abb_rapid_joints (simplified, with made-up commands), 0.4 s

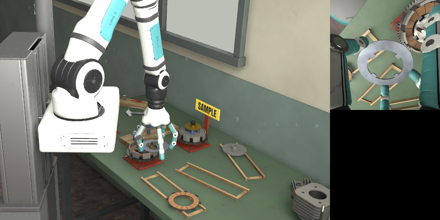R joints -49 30 135 -2 14 22, 292 265 125, 1 0 -100, 88 48 1, 96, tips 0 -56 146, 102 -33 139, 33 46 147, -33 45 147, -101 -33 138. Torso joints 785. Base. Camera 228 -1237 904, 6 92 -39, 100 -5 4
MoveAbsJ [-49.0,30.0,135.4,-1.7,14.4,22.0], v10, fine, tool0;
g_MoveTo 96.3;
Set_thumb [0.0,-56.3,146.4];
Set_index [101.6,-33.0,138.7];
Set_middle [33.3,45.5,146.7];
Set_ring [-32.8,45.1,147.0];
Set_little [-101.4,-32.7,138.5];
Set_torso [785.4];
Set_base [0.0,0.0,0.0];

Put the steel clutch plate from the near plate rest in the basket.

MoveAbsJ [-60.3,32.8,127.0,0.0,20.1,33.3], v300, fine, tool0;
g_MoveTo 81.3;
Set_thumb [0.0,-53.2,146.8];
Set_index [105.9,-34.5,135.3];
Set_middle [31.3,43.1,146.5];
Set_ring [-30.8,42.2,146.7];
Set_little [-101.9,-33.2,138.1];
Set_base [-0.2,0.0,0.0];
